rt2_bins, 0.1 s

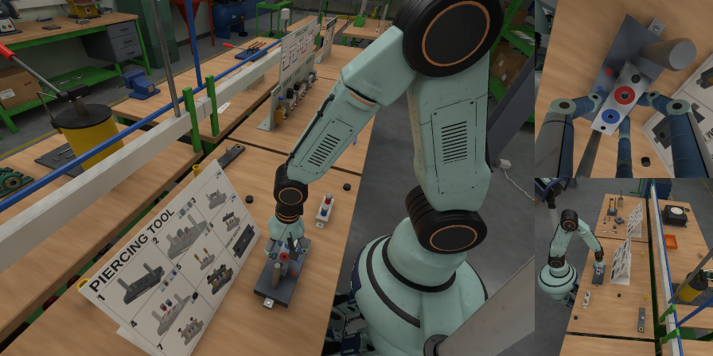R 299 75 85, -1 0 -100, 100 -1 -1, 41, tips 0 -34 147, 23 13 145, -20 13 146. Base. Camera 212 471 704, 26 -71 -66, -93 -37 4

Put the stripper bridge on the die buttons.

0 128 128 122 128 128 128 210 128 128 128 128 128 128 128 128 128 128 128 128
